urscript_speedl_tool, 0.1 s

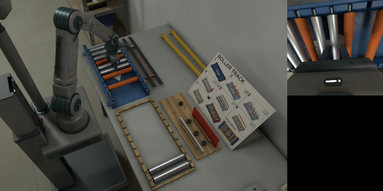R -184 1104 1079, 0 100 0, 43 0 -90, 35. Base. Camera 1967, 0 79 61, 100 0 0

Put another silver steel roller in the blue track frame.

speedl(in_tool([-0.004, 0.062, -0.143, 0.00, 0.00, 0.00]), a=5)
rq_move(173)
set_base([0.000, 0.000, 0.00])
